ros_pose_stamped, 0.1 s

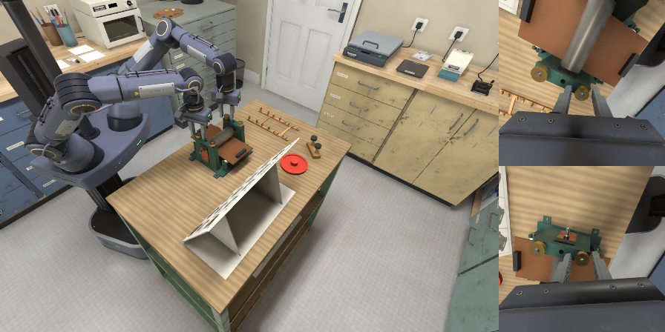R 523 37 149, -1 0 -100, -100 4 0, 36. L 584 189 149, 0 0 -100, -100 -3 0, 36. Base. Camera 914 -609 777, -18 65 -74, 95 30 4
right_pose: {position: {x: 0.5234, y: 0.0374, z: 0.1487}, orientation: {x: 0.693, y: -0.721, z: -0.001, w: 0.003}}
right_gripper: {position: 0.0362}
left_pose: {position: {x: 0.5838, y: 0.1889, z: 0.1490}, orientation: {x: 0.718, y: -0.696, z: -0.002, w: 0.000}}
left_gripper: {position: 0.0358}
base: {forward: 0.0000, left: 0.0000, turn_left: 0.000}

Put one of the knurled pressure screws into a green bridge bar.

right_pose: {position: {x: 0.5234, y: 0.0374, z: 0.1518}, orientation: {x: 0.692, y: -0.722, z: -0.001, w: 0.003}}
base: {forward: 0.0000, left: -0.0001, turn_left: 0.000}
